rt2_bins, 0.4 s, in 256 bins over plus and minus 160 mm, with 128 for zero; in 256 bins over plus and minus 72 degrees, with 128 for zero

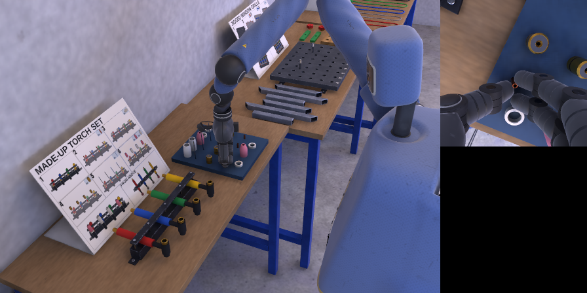R 611 -121 24, 0 -1 -100, 48 -88 1, 0, tips 0 -11 176, 15 10 178, -15 8 177. Base. Camera -79 963 998, 45 -68 -58, -86 -52 -5

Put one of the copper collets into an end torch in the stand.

0 127 131 152 128 128 128 255 128 129 128 128 126 128 128 126 127 128 128 128
